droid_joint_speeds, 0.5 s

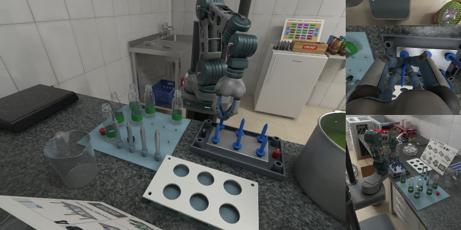R joints -33 -8 -26 143 11 61 -14, 368 191 113, 7 -6 -100, 70 72 1, 6, tips 0 -11 156, 13 0 156, 0 14 158, -12 0 157. Torso joints 541. Base. Camera 978 228 484, -77 -32 -55, -39 92 1

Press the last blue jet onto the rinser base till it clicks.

[-0.01, 0.00, 0.02, 0.01, -0.01, -0.03, 0.02, 1.00, 0.000, -0.014, 0.012, 0.017, 0.000, 0.014, 0.000, 0.016, 0.018, -0.016, 0.000, 0.016, 0.000, 0.000, 0.000, 0.000]
